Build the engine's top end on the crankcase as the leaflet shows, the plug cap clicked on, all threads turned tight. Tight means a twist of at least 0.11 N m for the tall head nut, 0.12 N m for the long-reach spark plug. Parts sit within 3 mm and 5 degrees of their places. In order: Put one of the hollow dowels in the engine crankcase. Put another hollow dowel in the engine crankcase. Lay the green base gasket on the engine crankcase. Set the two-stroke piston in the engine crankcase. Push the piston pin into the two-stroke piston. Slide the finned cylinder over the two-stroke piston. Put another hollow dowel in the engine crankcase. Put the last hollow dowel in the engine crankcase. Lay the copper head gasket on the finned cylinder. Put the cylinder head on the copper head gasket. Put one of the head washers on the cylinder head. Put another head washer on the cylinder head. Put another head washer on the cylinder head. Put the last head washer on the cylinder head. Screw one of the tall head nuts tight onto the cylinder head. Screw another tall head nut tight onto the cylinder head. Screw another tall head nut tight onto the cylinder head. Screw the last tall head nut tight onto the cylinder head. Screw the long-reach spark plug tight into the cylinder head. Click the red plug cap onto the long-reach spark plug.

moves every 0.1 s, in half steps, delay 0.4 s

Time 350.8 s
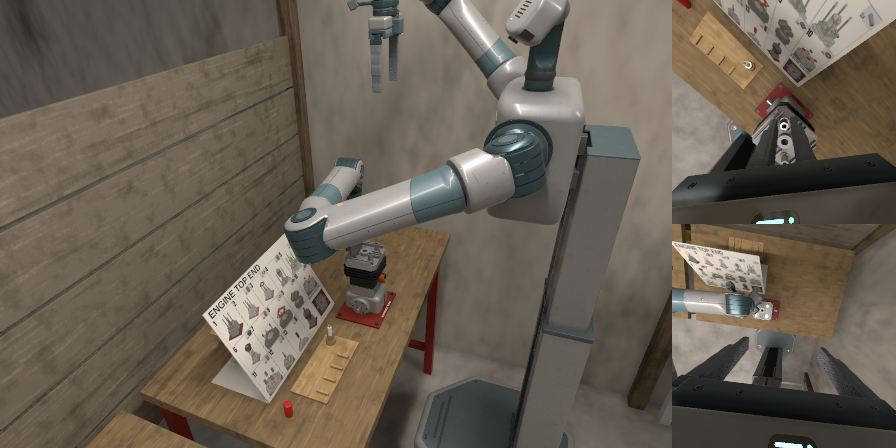C530 R528571558500600500541500591128e579520624 L500687527500600500451500587023e479620445

hold
hold
hold
L502500499500546500500
L502500499500590500500
L502500499500628500500e491468502
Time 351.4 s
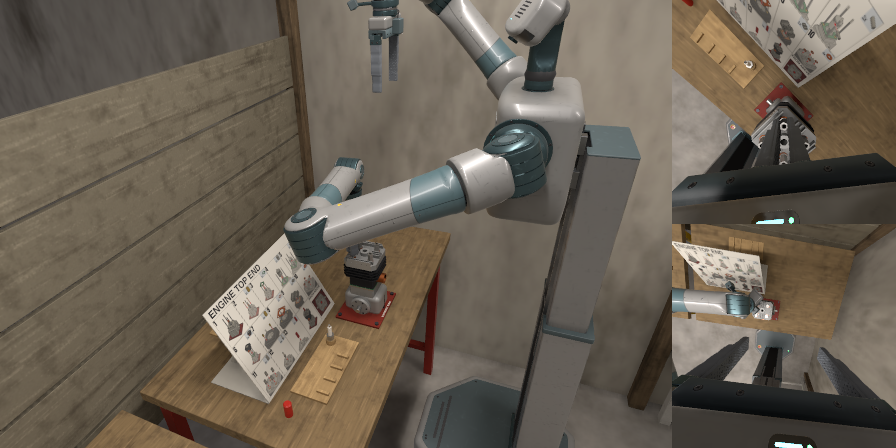C530 R528571558500600500541500591128e579520624 L500687527500600500451500587013e479620445

L502500499500644500500
L502500499500652500500
L502500499500654500500
L502500499500654500500e494468507
L502500499498654499500
L502500499498654499500
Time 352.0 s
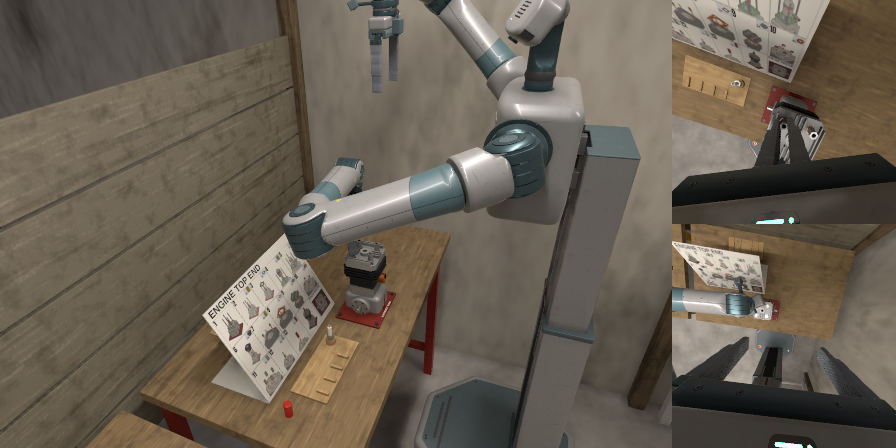C530 R528571558500600500541500591128e579520624 L500687527500600500502500600013e478616445

L502500499498654499500e493466509
L502500499500654500500
L502500499499654502500
L502500499499654502500
L502500499498654501500
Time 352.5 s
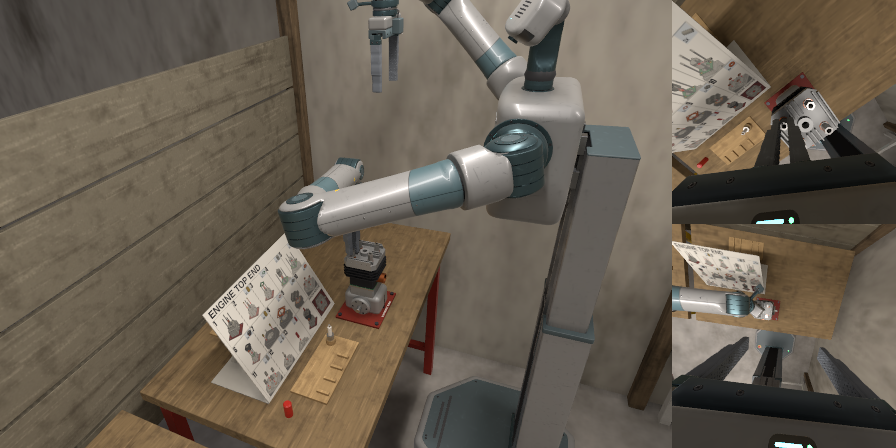C530 R528571558500600500541500591128e579520624 L500687527500600500586500550013e477610446

L502500499498654501500e495468511
L502500499498656501500
L502500499498656501500
L502500499498656499500
L502500499498654499500e497474510
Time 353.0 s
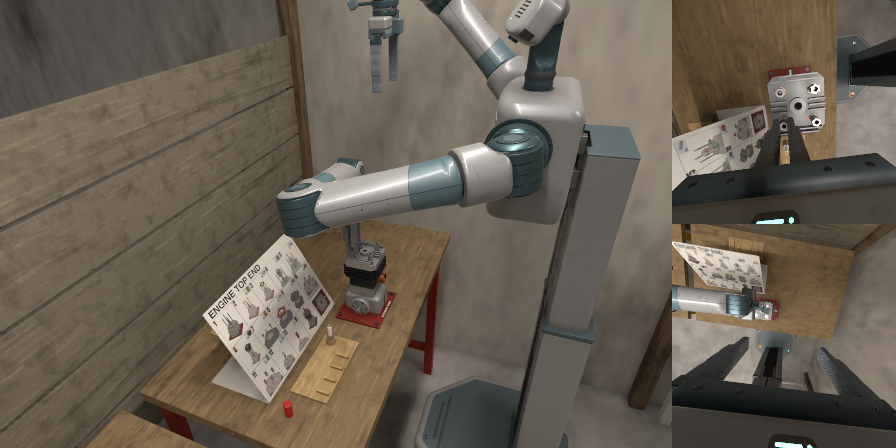C530 R528571558500600500541500591128e579520624 L500687527500600500588500453013e476605447

L502500499500654500500
L502500499500654500500
L502500499499654502500e498474508
L502500499498654501500
L502500499498654501500
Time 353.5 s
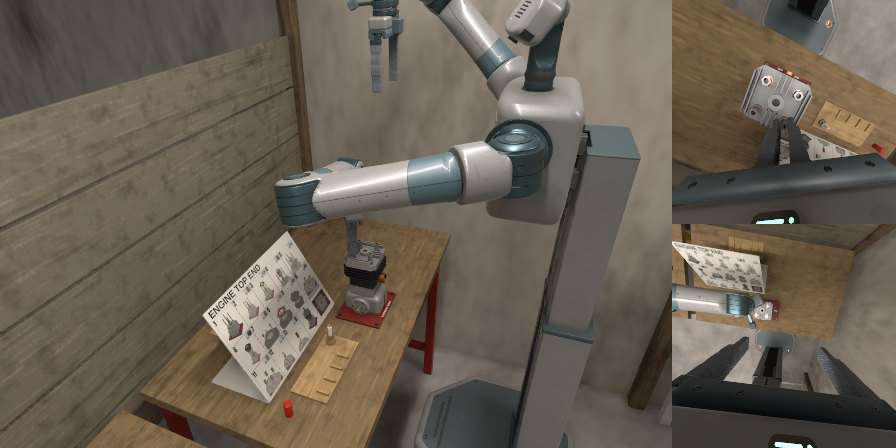C530 R528571558500600500541500591128e579520624 L500687527500600500515500401013e475600448

L502500499498654501500e498470514
L502500499499648502500
L502500499499610502500
L502500499499566502510
hold
